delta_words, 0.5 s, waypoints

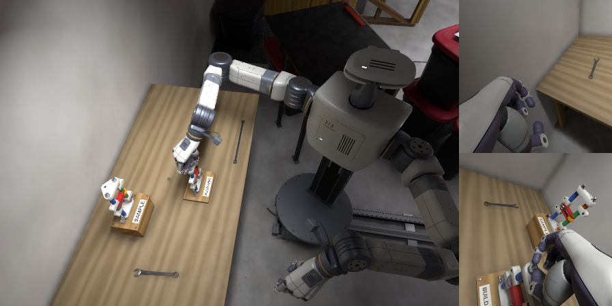R -192 959 577, 1 100 -10, -77 -6 -64, 1, tips 14 35 107, 22 58 109, 6 44 74, -10 41 67, -21 41 60. L 118 879 174, -28 93 23, 71 4 71, 14, tips 17 -26 107, 17 -68 108, 6 -43 74, -10 -40 66, -22 -39 60. Base. Camera 1157, -3 83 56, 100 4 0

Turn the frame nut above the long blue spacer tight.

R right 1 open 3t505498499i496504499m500500500r500500499l500500500 L right 0t500500500i500500500m500500500r500500500l500500500 B500500500
